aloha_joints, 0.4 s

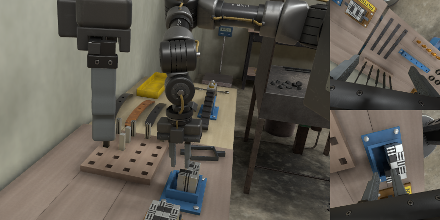R joints 94 32 -116 117 -65 -2 105, 419 -217 103, -10 4 -99, -92 38 11, 26. L joints 128 5 -130 66 -74 48 145, 613 156 406, 0 0 -100, 0 100 0, 110. Torso joints 806. Base. Camera 608 494 537, -17 -91 -36, -98 16 8
[2.226, 0.082, -2.261, 1.160, -1.291, 0.838, 2.534, 1.00, 1.640, 0.563, -2.026, 2.050, -1.141, -0.031, 1.836, 0.24, 0.806, 0.000, 0.000, 0.000]

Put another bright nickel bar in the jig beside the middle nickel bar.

[2.226, 0.080, -2.261, 1.159, -1.292, 0.839, 2.534, 1.00, 1.679, 0.654, -2.036, 1.980, -1.160, 0.009, 1.682, 0.24, 0.806, 0.000, 0.000, 0.000]
